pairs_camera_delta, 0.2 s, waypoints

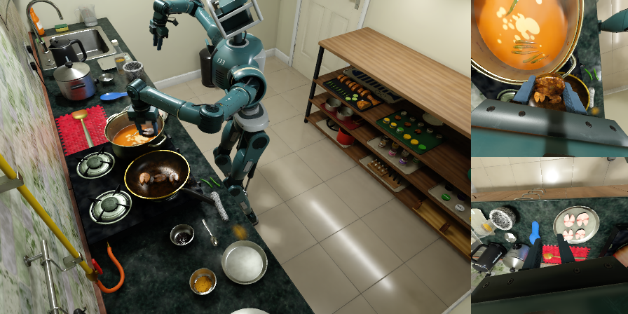R -418 -593 1649, -27 65 71, 62 68 -39, 30. L -361 -103 1282, 0 69 72, 100 4 -3, 54. Base. Camera 1992, 0 -69 -72

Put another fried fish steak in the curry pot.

R: position x=+0 y=+0 z=+0 | L: position x=-20 y=-43 z=+41 rotation rx=+0.3 ry=+3.2 rz=+3.9 grip=-1 | base forward=+0 left=+0 turn_left=+0.0
